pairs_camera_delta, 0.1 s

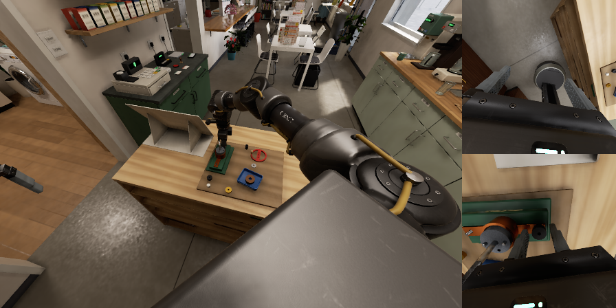R -40 -62 894, 0 65 76, 9 -76 65, 42. L -542 112 368, 0 65 76, 82 -43 37, 110. Head -35 49. Camera 713, 0 -65 -76

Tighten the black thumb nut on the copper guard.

R: position x=+0 y=+0 z=+0 rotation rx=+0.0 ry=-0.6 rz=-0.7 | L: position x=+0 y=+0 z=+0
